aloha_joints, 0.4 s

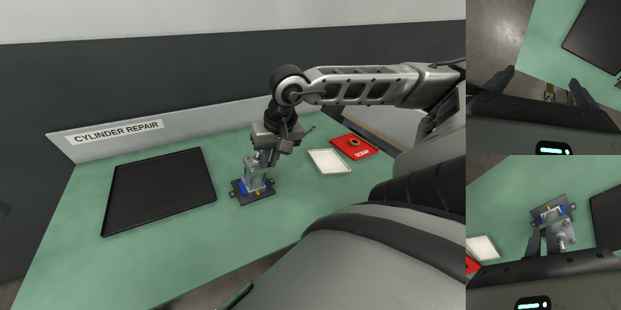R joints 109 80 -107 136 -87 89 80, 299 -288 157, 0 0 -100, 42 91 0, 12. L joints -31 133 36 112 123 -74 42, 395 257 253, 0 0 -100, 0 -100 0, 110. Torso joints 452. Base. Head -33 45. Camera 108 -44 478, 59 -39 -71, -54 -84 0
[-0.549, 2.325, 0.626, 1.948, 2.144, -1.298, 0.730, 1.00, 1.896, 1.403, -1.872, 2.372, -1.519, 1.545, 1.390, 0.11, 0.452, 0.000, 0.000, 0.000, -0.575, 0.784]

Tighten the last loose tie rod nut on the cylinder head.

[-0.549, 2.325, 0.626, 1.948, 2.144, -1.298, 0.729, 1.00, 1.862, 1.412, -1.836, 2.372, -1.523, 1.553, 0.924, 0.25, 0.452, 0.000, 0.000, 0.000, -0.573, 0.784]
